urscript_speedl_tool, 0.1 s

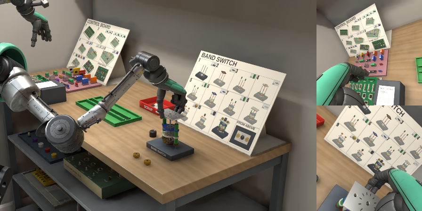R 44 543 1419, 0 100 0, 80 1 60, 49, tips 14 14 124, 24 78 125, 7 79 125, -10 43 56, -22 42 51. L -479 397 1845, 0 100 0, -32 0 -95, 96, tips 15 12 123, 21 -106 124, 4 -106 125, -13 -107 122, -28 -104 102. Base. Camera 1525, 0 34 94, 100 -1 0

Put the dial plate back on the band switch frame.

speedl(in_tool([-0.001, 0.002, 0.008, 0.00, 0.00, 0.00]), a=5) # right
rq_move(163) # right
set_thumb([0.000, 0.000, 0.000]) # right
set_index([0.000, 0.000, 0.000]) # right
set_middle([0.000, 0.000, 0.000]) # right
set_ring([0.000, 0.000, 0.000]) # right
set_little([0.000, 0.000, 0.000]) # right
speedl(in_tool([0.000, 0.000, 0.000, 0.00, 0.00, 0.00]), a=5) # left
rq_move(0) # left
set_thumb([0.000, 0.000, 0.000]) # left
set_index([0.000, 0.000, 0.000]) # left
set_middle([0.000, 0.000, 0.000]) # left
set_ring([0.000, 0.000, 0.000]) # left
set_little([0.000, 0.000, 0.000]) # left
set_base([0.000, 0.000, 0.00])
